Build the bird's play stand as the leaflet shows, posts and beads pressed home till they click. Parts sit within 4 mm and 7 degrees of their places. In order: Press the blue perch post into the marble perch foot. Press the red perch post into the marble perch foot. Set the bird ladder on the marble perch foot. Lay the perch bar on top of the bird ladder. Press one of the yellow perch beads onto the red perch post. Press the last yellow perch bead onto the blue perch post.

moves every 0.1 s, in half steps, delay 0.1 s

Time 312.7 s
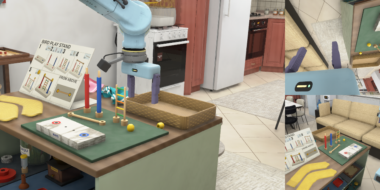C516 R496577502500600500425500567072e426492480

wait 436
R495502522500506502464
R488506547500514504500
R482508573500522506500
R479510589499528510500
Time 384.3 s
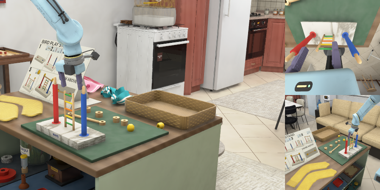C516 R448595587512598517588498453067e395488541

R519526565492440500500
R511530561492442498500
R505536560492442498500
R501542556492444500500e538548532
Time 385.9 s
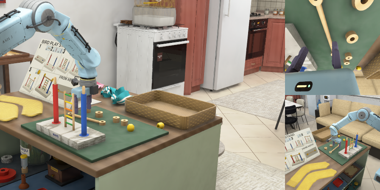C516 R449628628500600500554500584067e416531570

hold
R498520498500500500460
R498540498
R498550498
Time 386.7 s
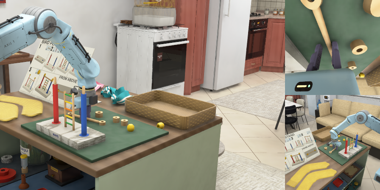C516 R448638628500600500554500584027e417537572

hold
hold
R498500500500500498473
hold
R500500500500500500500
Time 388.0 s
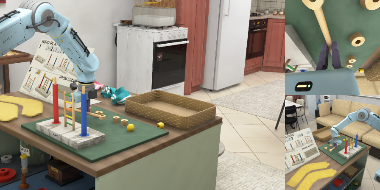C516 R448630626501600500555499584010e415531570

R503408450500508500500
R501410448500508502500
R501410446498508502500
R501410444498508500500
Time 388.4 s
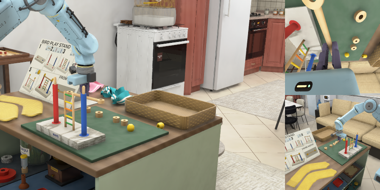C516 R448610615500600501560499580010e413514559

R501410444500508500500
R495414440500508502500
R489420433500508502500
R478434427498508500500
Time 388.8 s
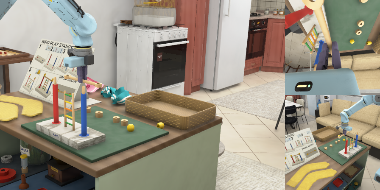C516 R448591602500600501564499577010e408498547

R466454424498508500500
R463472434500506500500
R468488450500504502500
R479496471498504502500
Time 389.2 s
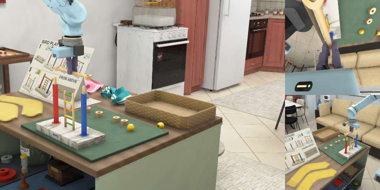C516 R441582587500600501568499573010e400486534

R491500488
R498500498500500500500
hold
hold
R500516502
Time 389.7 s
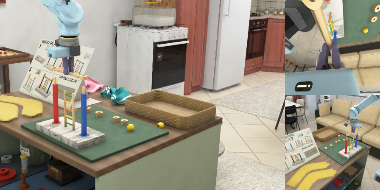C516 R439582584500600500569500572010e398484531

R500532502500500498500
R500530502
R498518500
R500512500
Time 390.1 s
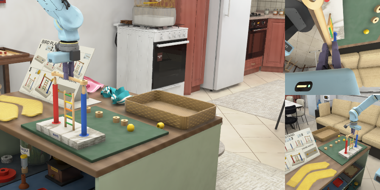C516 R439586584500600500569500572010e399486534

R500514500
R500520500e514506503
R500524500
R502524500
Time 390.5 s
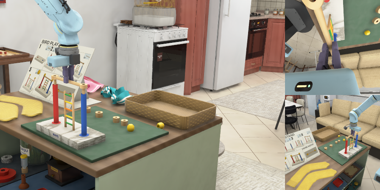C516 R439590584501600500569499572010e400487534

R500522500
R500514500
R500508500
hold
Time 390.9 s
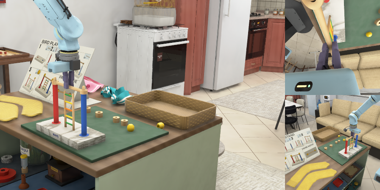C516 R439594584501600500569499572010e402488536

hold
R500502500500500500532
hold
hold
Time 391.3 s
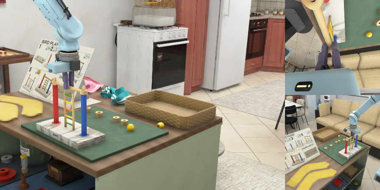C516 R439595584501600500569499572016e402489536

hold
hold
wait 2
R502500500
R504488502
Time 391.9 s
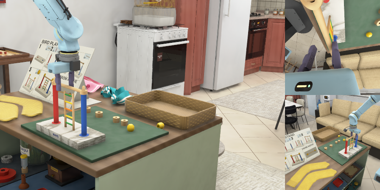C516 R439595584501600500569499572042e402489536

R506468504
R527458511
R563466521500498500500
R591488529
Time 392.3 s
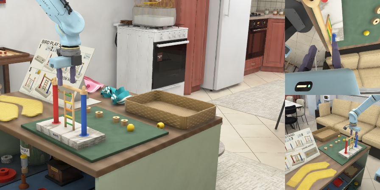C516 R442589586501600500569499572042e402488535

R599516529500498500500
R597540529500496500500
R589560527
R579574524
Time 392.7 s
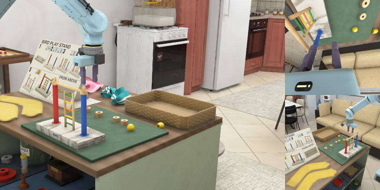C516 R462591592500600500567500574042e414498541

R573580524502498498500
R573582524502496498500
R573584522
R571582522500498500500
